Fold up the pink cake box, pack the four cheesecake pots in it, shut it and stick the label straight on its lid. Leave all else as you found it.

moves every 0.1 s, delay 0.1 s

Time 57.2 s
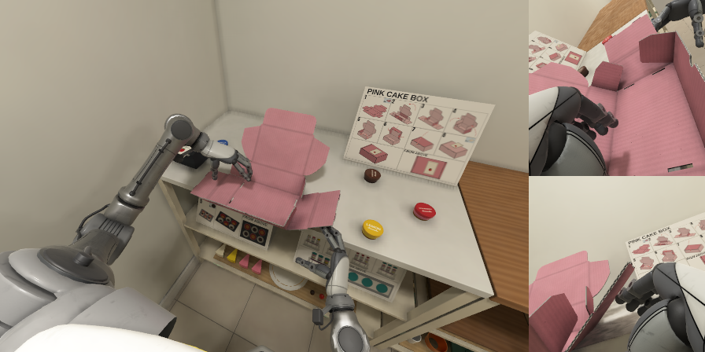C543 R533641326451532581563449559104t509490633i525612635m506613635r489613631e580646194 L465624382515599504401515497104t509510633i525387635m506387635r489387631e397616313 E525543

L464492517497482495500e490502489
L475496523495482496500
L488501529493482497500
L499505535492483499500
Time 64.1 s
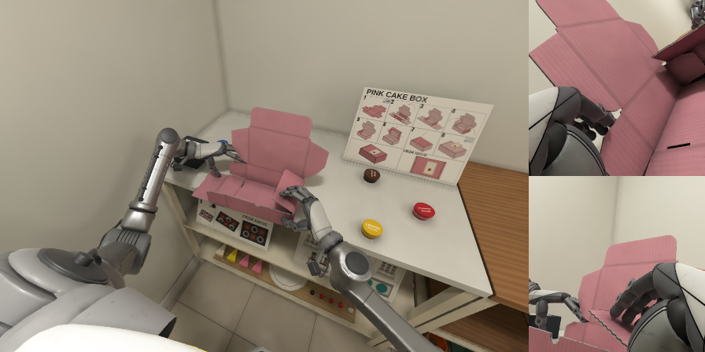C543 R514623346434547558505425566061t512512634i525587635m506591635r489590631e599636236 L466632401550586509417551478104t509509633i524387635m506387636r489387631e410626313 E525543

Rt500505500i500499500
Rt500502500i500501500m500498500
Rt500502500
Rt500501500
Rt499501500i500501500
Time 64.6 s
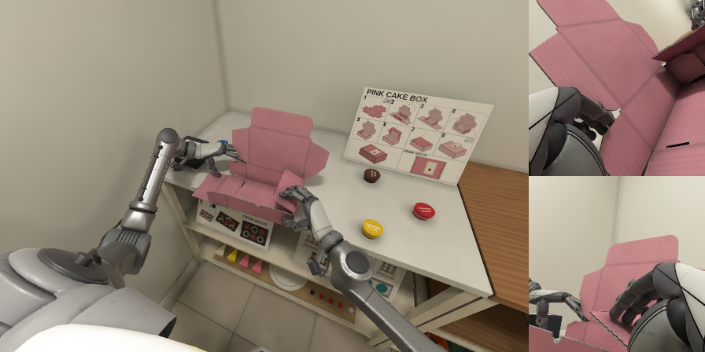C543 R514623346434547558505425566061t512513634i525587635m506591635r489589631e599636236 L466632401550586509417551478104t509509633i525388635m506387636r489387631e410626313 E525543

Ri500501500 Li501498499
Li501499500
Ri500501500 Li501501501
Rt500501500
R499501501499498500500m500499500r500501500 Li501502500
R499501502497495499500t500500499i500501501 Li500500499
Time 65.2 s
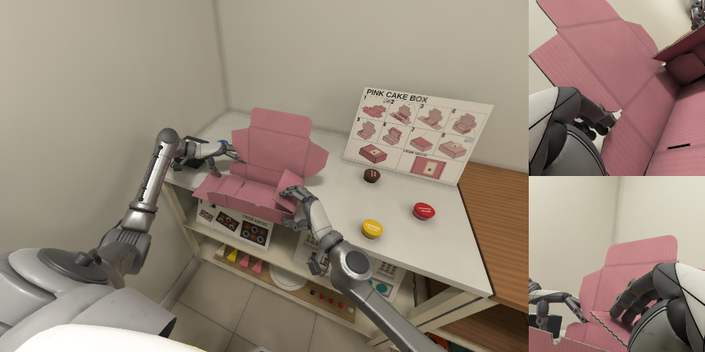C543 R514623346434547558505425566061t512512634i525588635m506591635r489589631e600635236 L466632401550586509417551478104t509509633i525390636m506387636r489387631e410626313 E525543

R499501503495492498500t500499500i500502500r500501500 Li500497499
R499502504493490497500i500501500
R499502505493488496500 Li500495498
R499502505492488496500t500501500 Li500494498m500500499
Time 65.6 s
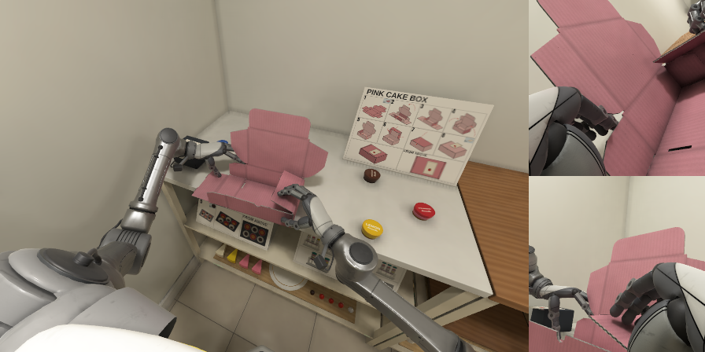C543 R513624347429553546494430572063t512511634i525590635m506590635r489592631e610625246 L466632401550586509417551478104t509509633i525392636m506387636r489387631e410626313 E525543

R500502504493490497500r499498500
R500502503495493497500r499497501 Li500493498
R500501502 Li500494498
Rt500501500r500496501 Li500494498
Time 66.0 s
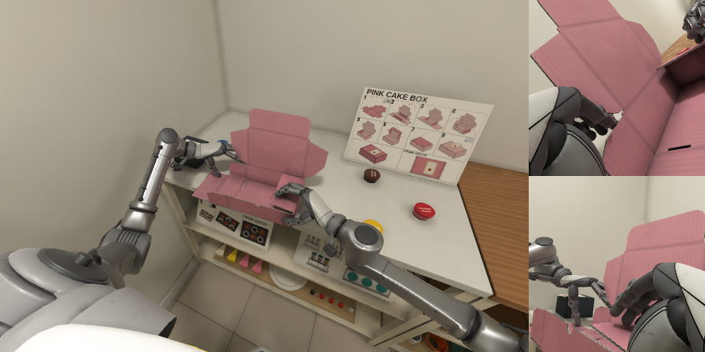C543 R512624348427560533482437575062t512512634i525590635m506590635r489592631e616615254 L466632401550586509417551479104t509509633i525389635m506387635r489387631e410626312 E525543

hold
Rr500496500 Lm500500501
hold
Rt500502500r500496499
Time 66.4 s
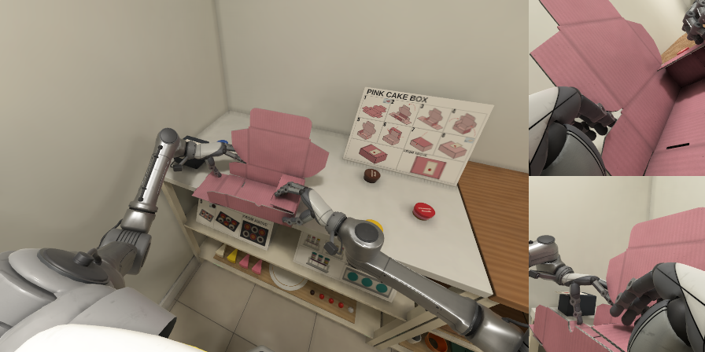C543 R513624348427560532482437576062t512512634i525590635m506590635r489591632e616615254 L466632401550586509417551479104t509508633i524386634m506387635r489387631e410626312 E525543

Li501498499
hold
Re500498502
hold
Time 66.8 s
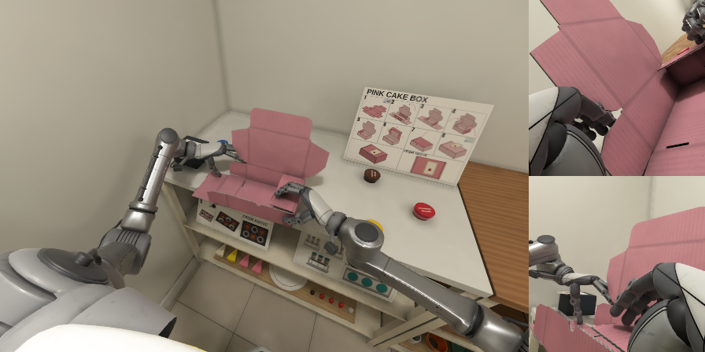C543 R513624348427560532482437576062t512512634i525590635m506590635r489591631e617615254 L466632401551586509417551479104t509508633i524387635m506387636r489387631e410626312 E525543

Rr500496500
Re496506498
R499500500e489515493
Re479528486 Li501498500
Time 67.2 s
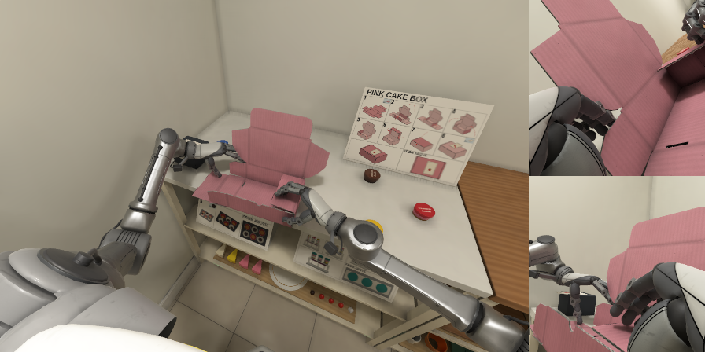C543 R513624348427560532482437575062t512512634i525590635m506590635r489590631e615616253 L466632401551586509417551479104t509508633i524387634m506387636r489387631e410626312 E525543

R499502499500500500500t500502499e466538480
Rr499498500e450552473
Rt500501500e435558470 Li501500500
Re487515489
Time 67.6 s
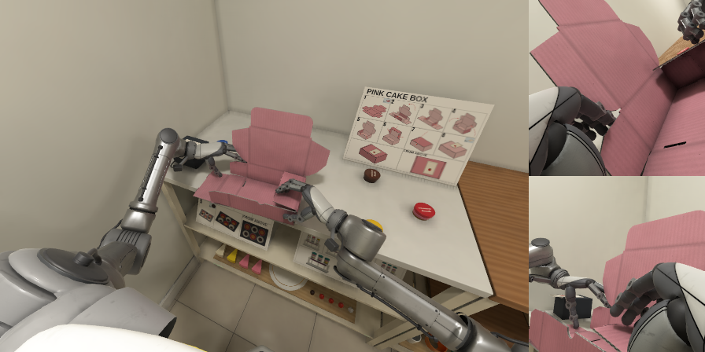C543 R512624348426559532482437575061t513513633i525590635m506590635r488589631e609625247 L466632401551586509417551479103t509506633i525386634m506387636r489387631e410626312 E525543

Rt500499501r500499500e489512492 Li501500500
R501501499t500499500e487513492 Li501501500
Re483514491 Li501502500
Re477517489 Li501502500
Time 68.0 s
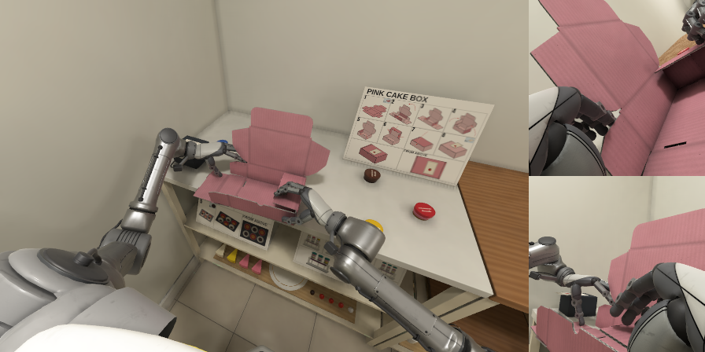C543 R512624348426560532482437575062t512512634i525590635m506590635r488590631e603631243 L466632401551586509417551479102t509506633i525389635m506387636r489387631e410626312 E525543

Re433537487 Li501501501
Rr500498500e443530493 Li500502501
Re448526495 Li500503501
Re448526495 Li500503501
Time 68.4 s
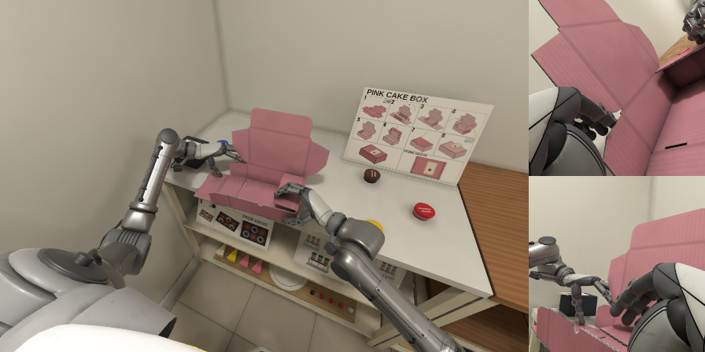C543 R512625348426560532481437575062t512512634i525590635m506590635r489590631e600634241 L466632401551586509417552479100t509506633i525391636m506387636r489387631e410626312 E525543

hold
Li500502500
hold
Rt500499500i500501500m500501500r500499500 Li500500499m501500499
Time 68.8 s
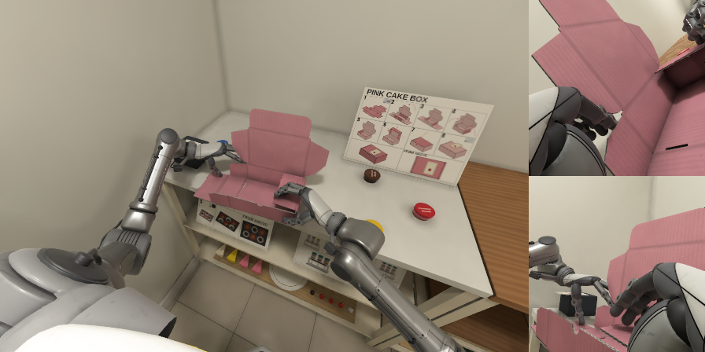C543 R512625348427560532481437575062t512512634i525590635m506590635r489590631e599634241 L466632401551586509417552479099t509506633i525394636m506388636r489387631e410626312 E525543

R502500499499499497500t499495500i500504500m500505500r500503500
R504501499499496494500t500499500i500501500m500501500r500500501 Li500499500
R506502498499493490500t499497500i500503500m500503500r500503500 Lm500499500
R508503497499491487500t500499500i500501500m500501500 Li500501501
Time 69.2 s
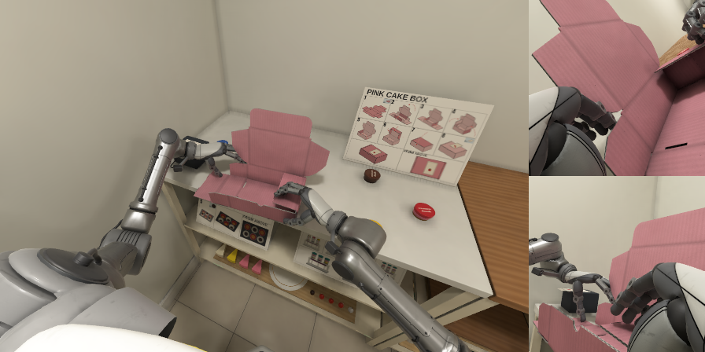C543 R513625347428563530477438575067t512509634i525592635m506593635r489593631e603631243 L466632401551586509417552479099t509506633i525394636m507388635r489387631e410626312 E525543

R509503497499489485500t499496500i500505500m500505500r499504500 Li500503501
R509502498498489484500t500499500i500501500m500501500r499500500
R508499500498489484500t499496500i500503500m500503500r499502500
R508497501498489484500t500498500i500501500m500501500r499500500 Li500501500
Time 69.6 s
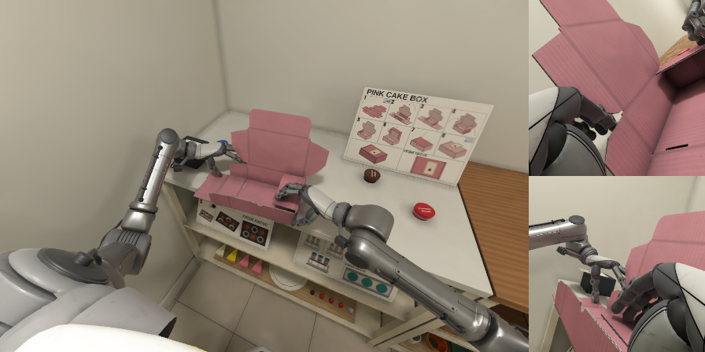C543 R517627346441579519451447570073t511507634i525595635m506596635r489599631e619609257 L466632401551586509417552479099t509506633i524395637m507387635r489387631e410626312 E525543

R508497503498489483500t499496500i500504500m500505500r499503500
R507496505498489483500t500499500i500502500m500502500r500501500
R505495508498489483500t500498500i500502500m500502500r500501500 Li500501500
R504495510498489484500t500501500i500499500m500499500r501499500 Lm500500501
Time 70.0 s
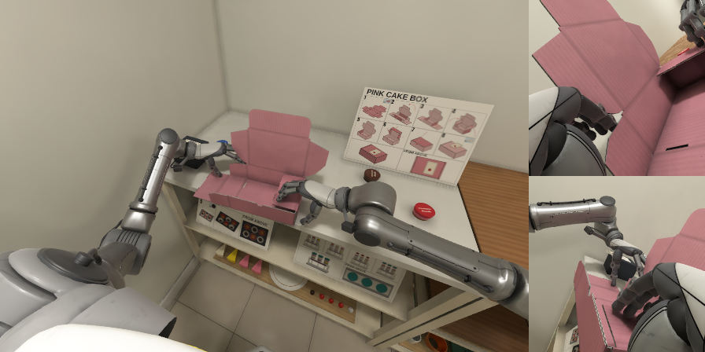C543 R520626347459591509430463561081t511503634i525599635m507601635r488601631e624587271 L466632401551586509417552479099t509506633i524396637m507387635r489387631e410626312 E525543

R503494511498488484500t500503500i500497500m499495500r501496500 Li500501501
R502494512499489483500t501505500i500495500r500495500 Li500502501
R500494514499489483500t501505500i500495500m499495500r500495500 Li501500500m500501500
R499495514499489484500t501505500i500495500m500494500r500494500 Li501499499
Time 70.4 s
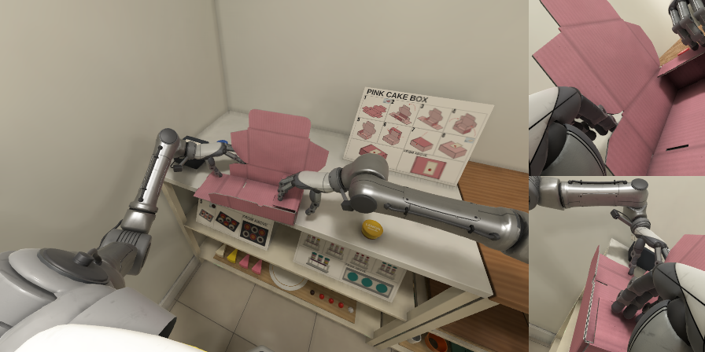C543 R522624351481598503414482549074t511507634i525595635m507598635r489596631e619569284 L466632401551586509417552479098t509506633i524396637m507387636r489387631e410626312 E525543

R497500514499491486500t501507500i500493500m500492500r500492500 Li501497499
R495507512499494489500t501504500i500495500m500495500r500495500
R495516509499496494500t501504500i500495500m500495500r500495500
R496523506t501504500i500495500m500495501r500495500
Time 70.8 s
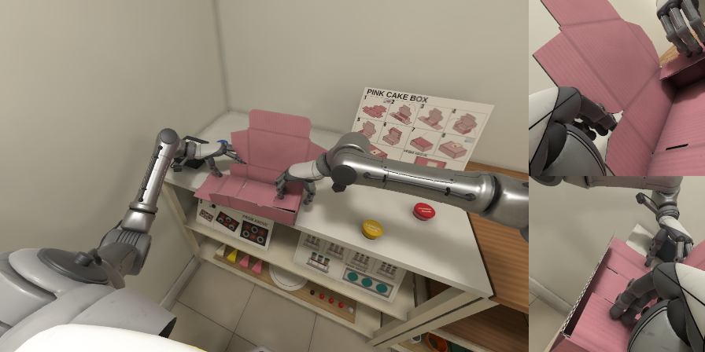C543 R522625356498600500408498538060t512513634i525588635m507590635r489589631e612563291 L466632401551586509417552479098t509505633i525395636m507388636r489387631e410626312 E525543

R500523502500500499500i500495500r500495500 Li499500500
R503517500500501498500t501504500i500499500m500500501r500495500 Li499500500
R505508499500500498500t500506500i499497500m500499500 Li501500500
R504501500499500498500t500505500 Li501500500
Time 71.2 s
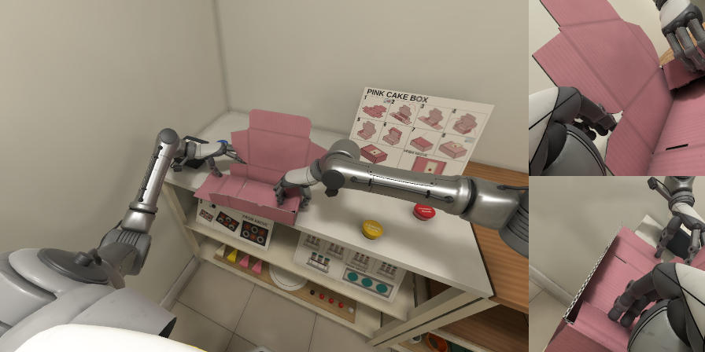C543 R521633358501600499407501537051t513518634i525584635m507587636r489582631e608567292 L466632401551586509417552479099t509506633i524394636m506388636r489387631e410626312 E525543

R504498500499500498500t500506499i500494499m500496499 Lm500499499
R505498500499500498500t500505499i500494499
R505498500500500498500t500504499i500494499m500497499r500499500
R504498500t500503500i500494500m500497500
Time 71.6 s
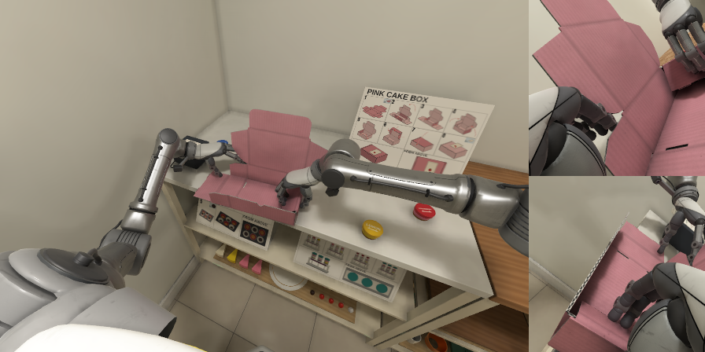C543 R523633358504600498407504537043t514524633i525581635m507584635r489581631e608565292 L467632401551586509417552479099t509506633i524395637m506387635r489387631e410626312 E525543

R503499499500500500500t500502500r500499500
R503500499t499502500r500499500 Li500501500m500500501
R503500499t500503500i499494499m500497500
Rt500503500i499493499m500497500r500499500 Li500499500
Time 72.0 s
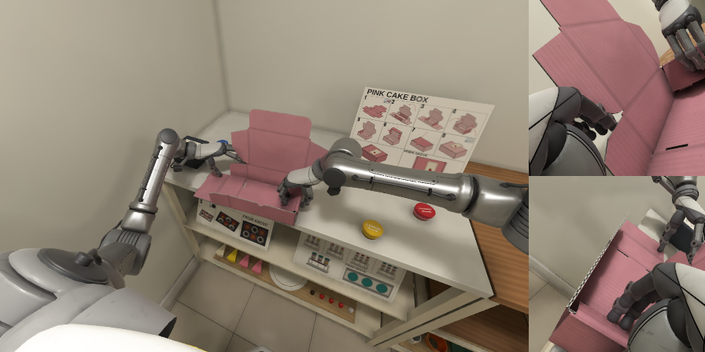C543 R524632358504600498407504537038t515527633i525580636m507582635r489580631e609565292 L467632401551586509417552479099t509506633i524395637m506387635r489387631e410626312 E525543

R501499500499500498500t500502500m500497500r500499500 Li501499500
R500499500499500497500t500502500m500497500
R500499500499500497500t500503500i500494500r500499500 Li500501500
R500499500499500497500t500504499i500495499 Li500501500
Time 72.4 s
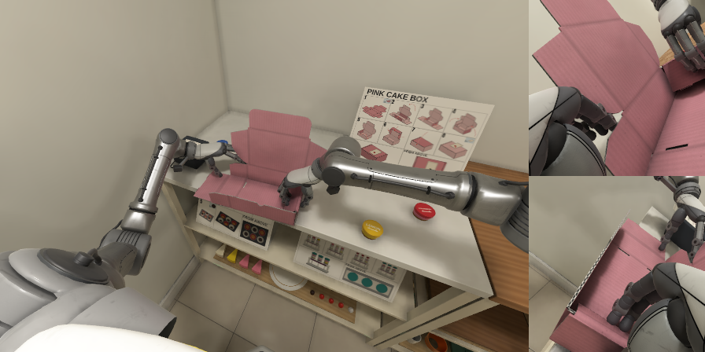C543 R524632358507600497407507537034t515528634i525577635m507579635r489579631e608564293 L467632401551586509417552479099t509506633i525394637m506387636r489387631e410626312 E525543

Rt500504499i500494499m500497499r500499500
Rt500505499i499494499r500499500 Li500502501
R501501499t500507499i499494499m500497500r500499500
Rt500508498r500499500 Li501501500m500500499
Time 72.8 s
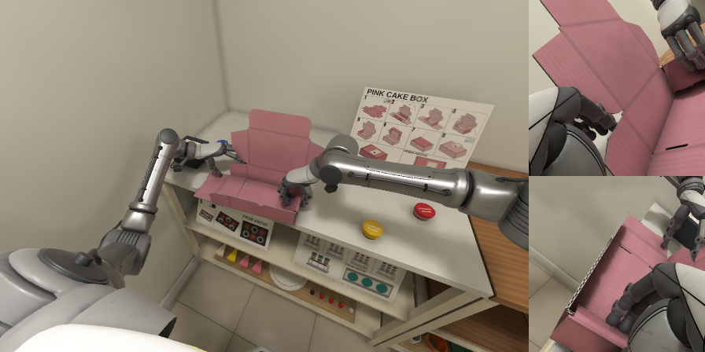C543 R524632358509600497407509537031t515529633i525575635m507577635r489578631e607564294 L466632401551586509417552479098t509506633i524395637m506387636r489387631e410626312 E525543

R502500499501500503500t500509498i500493499m500498500r500498500 Li501499499
R502500499502500506500t500510498i500492499m500497500 Li501498499
R503500499504500509500t500511497m500497499r500498500 Li500499500
R503500498505500511500t500512497i499492498m500496499r500498500 Li500501501
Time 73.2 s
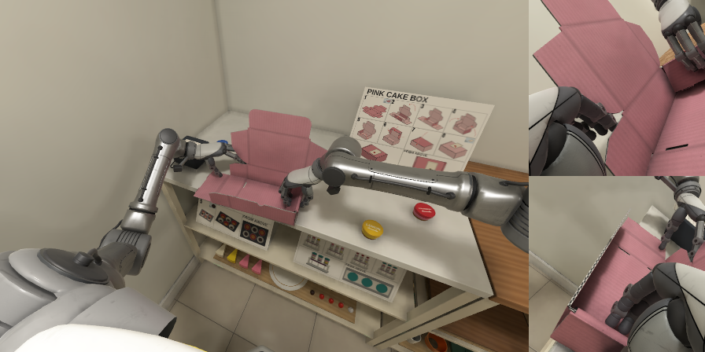C543 R524632358505600498407505537027t515531633i525572636m507575635r489576631e609565292 L466632401551586509417552479098t509505633i525395636m506387635r489387631e410626312 E525543

R503500498505500513500t500513497i499492498m500496499
R503500499505500514500t500513497i499492498r500498499 Li500499500
R501500499505500512500t500514496i499491498m500497500r500498499e511516486 Li500498499
R500501499503500509500t500516496i499491498m500497500 Li500497499m500500501
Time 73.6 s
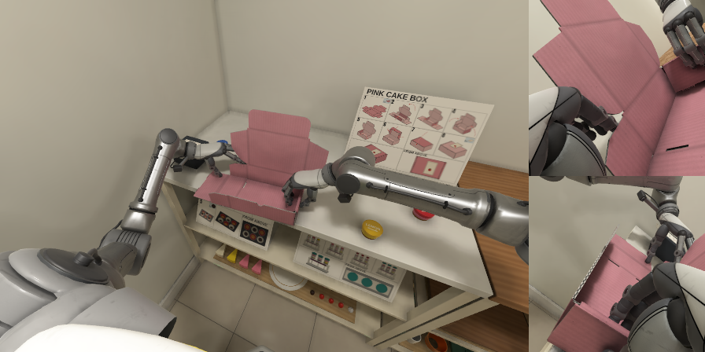C543 R525632358485599506408484537021t516534633i525569635m507571634r489574631e616574284 L466632401551586509417552479099t509506633i524394637m506387635r489387631e410626312 E525543

R499501500501500503500t500517495i499491497m500497499 Li501496498
R498502500498500496500t500518494i499491497m500497499r500499500 Li501493498
R496503501496500490500t500518494i499490497m499496499 Li501492497
R495503501495500487500t500519494i499490497r500499500
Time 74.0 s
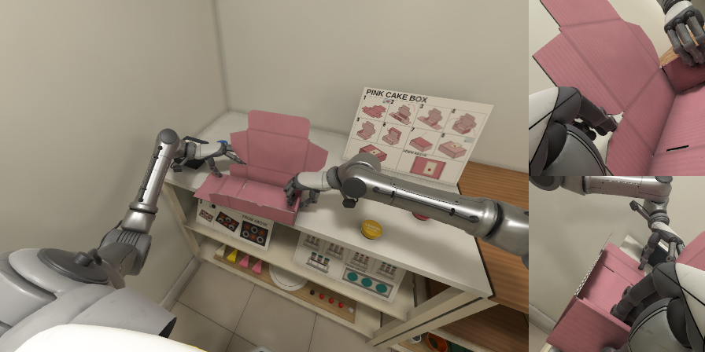C543 R525632358485599506409484537016t516536633i525567635m507569634r489572630e615572286 L466632401551586509417552479101t509506633i525392636m506387636r489387631e410626312 E525543

R496504501495500489500t500520493i499489497r500499500
R498504500496500492500t500522492m500497499r500499500 L503509499500500496500i500496499m501501499
R499504500498500495500t500524491r500498500
Rt501525490i498489496
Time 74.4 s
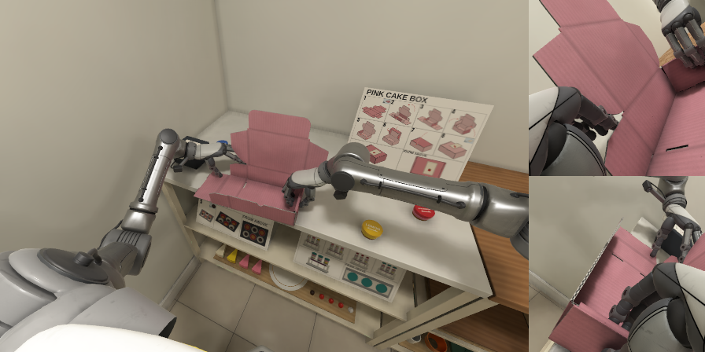C543 R525632358498600501407498538016t516535633i525565634m506567634r489571630e611568290 L466633401551585509417552479100t509506633i525391636m507388635r489387631e410626312 E525543

Rt501526489r500498500 Li500496499m500499500
Rt501528488i498489496r500498500
Rt501528488i498488496m500497499r500498500 Li500496498
Rt500523491i499490497 Li501495498
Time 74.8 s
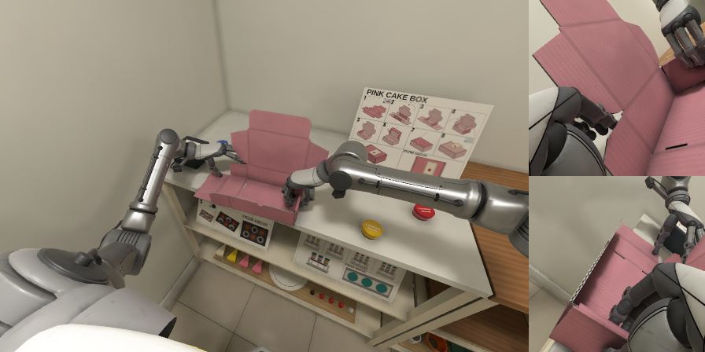C543 R525632358499600501407499538016t516535633i524565634m506567633r489568630e611567290 L466633401551585509417552479100t510505634i524390636m507387635r489387631e410626312 E525543

R499504500499500499500t500509497i500496499m500499500r500500499
R498504500499500498500t500502500i500502501m500503502r500501501 Li501496499
R498503500498500496500t501515496i499496499m500500501r500497501
R498501500498499495500t503528490i499489496m500495498 Li501496499
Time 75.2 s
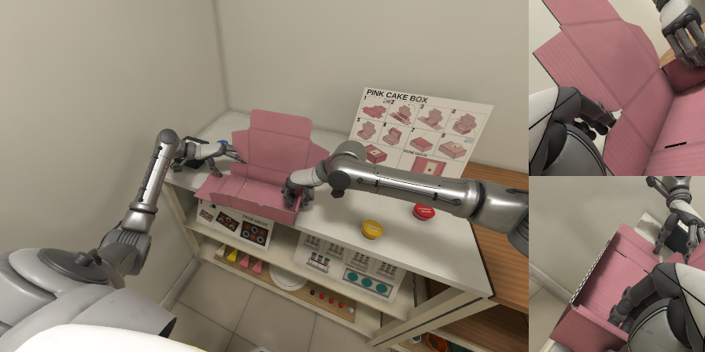C543 R525633358502600499407502538019t516533634i524566635m506569635r489568631e610567291 L466633401551585509417552479101t510505634i525387635m507387635r489387631e410626312 E525543

R497500500498499495500t504533487i498485495m500492497r500495499 Li501497499
R496499501498500496500t504532487r500495498
R497499501498500496500t504532487
Rt504533487i499487495r500497499 Li501498499
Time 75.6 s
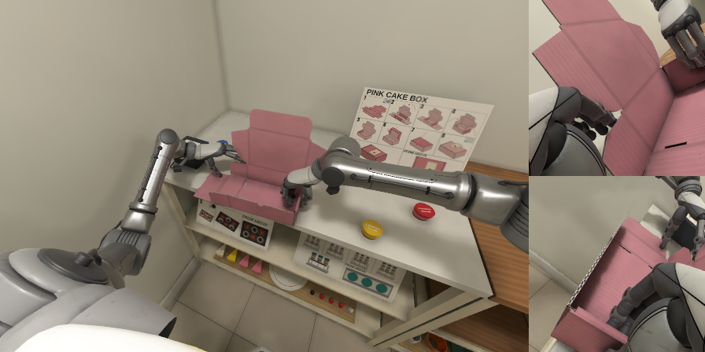C543 R524632358508600496407509537017t516533634i524565634m506567634r489566631e607564294 L466632401551585509417552479102t510505634i525387635m507387635r489387631e410626312 E525543

Rt504534486m500495498
Rt504534486
R499500500501500501500t504534486 Li501499499
R500500499501500502500t504534486 Li501500500
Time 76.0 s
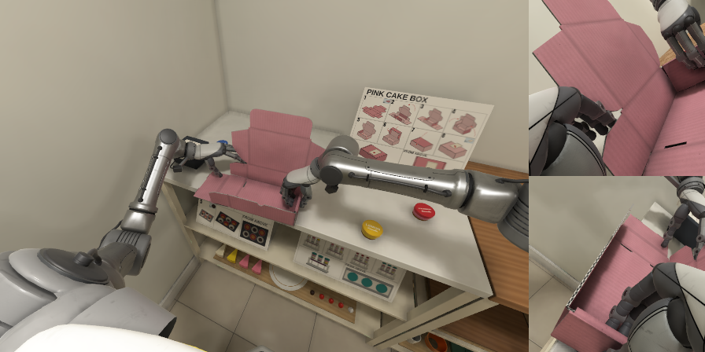C543 R524633358508600497407509537017t516533634i525565634m507567634r489566631e607564293 L466633401551585509417552479100t510505634i525389635m507387635r489387631e410626312 E525543

R501500499502500505500t504534486 Li501502501
R501500499503500508500t504533486 Li500503501
R501500499504500510500t504533486e513510489 Li500503501
R501499500505500512500t504532487m499494498
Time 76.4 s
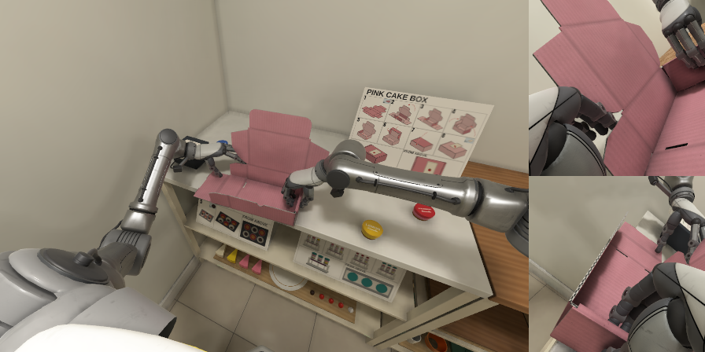C543 R525632357500600500407500537015t516535634i525565634m507567634r489567631e610567291 L466632401551585509417552479099t509505633i525393636m507387635r489387631e410626312 E525543

R501499500505500513500t504531487r500496499
R500499500505500513500t504530487 Li501501500
R499500500504500510500t504530487i498487495
R498500500503500506500t504529488m500494497r500495498 Li500502500
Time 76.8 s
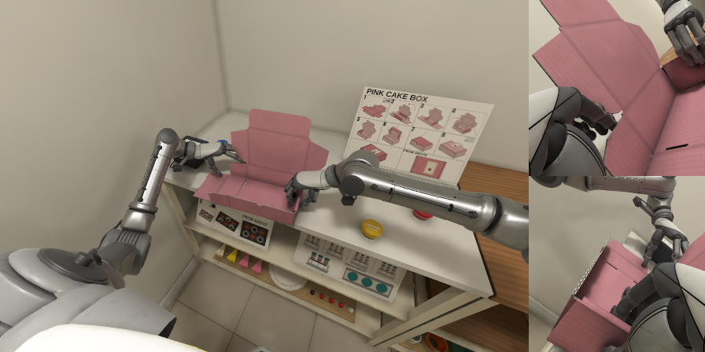C543 R525632357482598507409481536013t516537633i525565634m506566634r489567631e617574284 L466632401551585509417552479099t509506633i525394636m507387635r489387631e410626312 E525543

R497500501500500500500t504529488 Li501500500m499500500
R496501501497500495500t503529488
R495502502496500490500t503528488r500496499 Li501500500
R495502502495500488500t503528488 Li500501500
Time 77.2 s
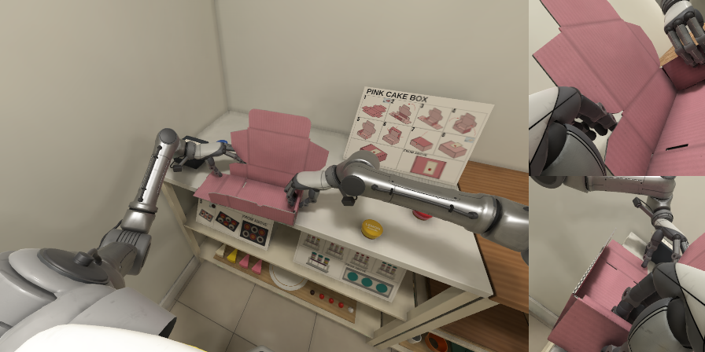C543 R525632357488599505408487537012t516537633i524564634m506565633r489566631e615571286 L466632401551585509417552479099t509506633i524395636m506387635r489387631e410626312 E525543

R496503501496500490500t503528488m500496498 Lm501500500
R497503501497501493500t503529488 Li500501500
R498503501498501496500t503529488
R499503500499500498500t503529487m500497499 Li500501501
